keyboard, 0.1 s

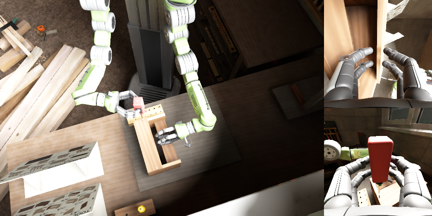R -130 1053 447, 98 15 -12, -12 -2 -99, 35, tips 18 -22 144, 18 29 147, -18 29 147, -18 -22 144. L -36 1234 339, -93 24 -30, -23 -97 -7, 23, tips 19 19 147, 18 -20 146, -18 -19 146, -18 19 147. Base. Camera 2208, -2 92 38, 100 2 0

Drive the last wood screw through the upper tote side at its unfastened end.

R> f1 x15 L> x1
